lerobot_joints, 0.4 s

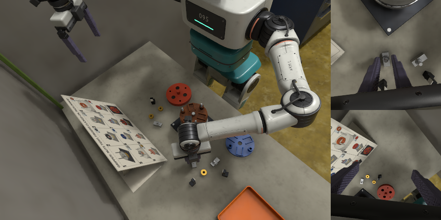R joints 127 22 -105 50 -63 111 -97, 541 -225 362, 0 0 -100, -82 -58 0, 128. L joints 96 47 -105 86 -85 80 -84, 519 290 43, 0 0 -100, -85 53 0, 27. Torso joints 368. Base. Camera 654 481 866, -22 -47 -86, -74 65 -16
{"right_j1.pos": 126.8, "right_j2.pos": 22.3, "right_j3.pos": -105.4, "right_j4.pos": 50.0, "right_j5.pos": -63.0, "right_j6.pos": 111.2, "right_j7.pos": -97.0, "right_grip.pos": 100, "left_j1.pos": 96.2, "left_j2.pos": 47.4, "left_j3.pos": -104.7, "left_j4.pos": 86.4, "left_j5.pos": -85.3, "left_j6.pos": 80.2, "left_j7.pos": -84.2, "left_grip.pos": 21, "t1.pos": 367.9, "forward.pos": 0.0, "left.pos": 0.0, "turn_left.pos": 0.0}

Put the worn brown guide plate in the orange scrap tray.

{"right_j1.pos": 126.8, "right_j2.pos": 22.3, "right_j3.pos": -105.4, "right_j4.pos": 50.1, "right_j5.pos": -63.0, "right_j6.pos": 111.1, "right_j7.pos": -96.9, "right_grip.pos": 100, "left_j1.pos": 104.1, "left_j2.pos": 48.2, "left_j3.pos": -100.3, "left_j4.pos": 89.3, "left_j5.pos": -80.8, "left_j6.pos": 90.2, "left_j7.pos": -81.9, "left_grip.pos": 52, "t1.pos": 367.9, "forward.pos": 0.0, "left.pos": 0.0, "turn_left.pos": 0.0}
